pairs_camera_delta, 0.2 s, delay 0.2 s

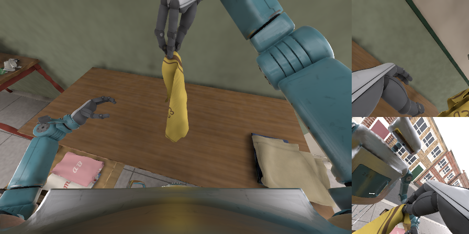R -14 -157 279, -27 78 56, -58 33 -74, 0, tips 19 40 126, 22 52 126, 3 43 122. L -283 -39 497, 100 0 1, 1 82 -57, 64, tips 15 -7 125, 21 -86 125, 4 -86 125. Base. Head 0 55. Camera 1441, 0 -57 -82

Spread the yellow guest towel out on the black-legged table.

R: position x=+0 y=-2 z=+1 rotation rx=+0.0 ry=+0.3 rz=+0.4 thumb thumb_x=+2 thumb_y=+41 thumb_z=-23 index index_x=-5 index_y=-30 index_z=-16 middle middle_x=+2 middle_y=-5 middle_z=-4 | L: position x=+4 y=-1 z=-1 rotation rx=+0.0 ry=-0.6 rz=-0.9 grip=-22 thumb thumb_x=+0 thumb_y=-12 thumb_z=+0 index index_x=+0 index_y=+14 index_z=+0 middle middle_x=+0 middle_y=+12 middle_z=+0 | base forward=+0 left=+0 turn_left=+0.0
